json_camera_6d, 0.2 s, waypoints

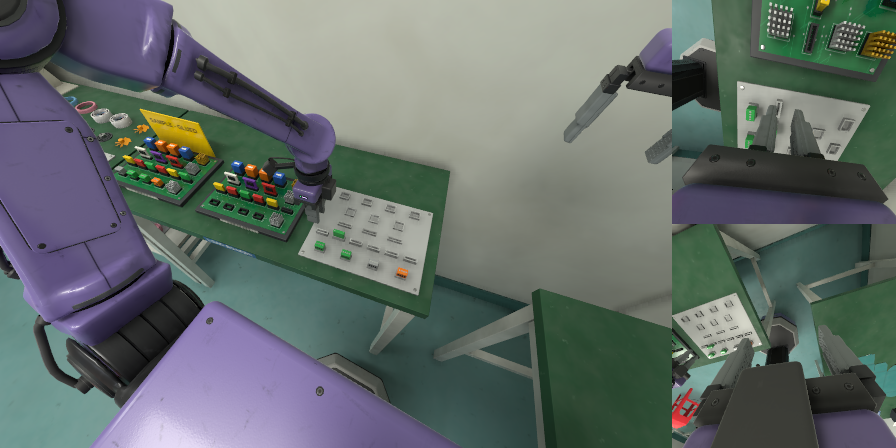R 405 -121 356, 0 58 82, 89 37 -27, 94. L -48 -27 593, -1 58 82, 35 -76 54, 23. Camera 541, 0 -58 -82
{"right": {"position": [0.405, -0.121, 0.356], "rotation": [0.459, -0.725, 0.513, 0.888, 0.375, -0.266], "gripper": 0.094}, "left": {"position": [-0.048, -0.027, 0.593], "rotation": [-0.937, -0.289, 0.197, 0.350, -0.762, 0.545], "gripper": 0.023}}

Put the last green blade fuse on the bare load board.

{"right": {"position": [0.405, -0.121, 0.356], "rotation": [0.459, -0.726, 0.513, 0.888, 0.375, -0.265], "gripper": 0.094}, "left": {"position": [-0.003, -0.005, 0.584], "rotation": [-0.936, -0.286, 0.204, 0.351, -0.762, 0.545], "gripper": 0.023}}
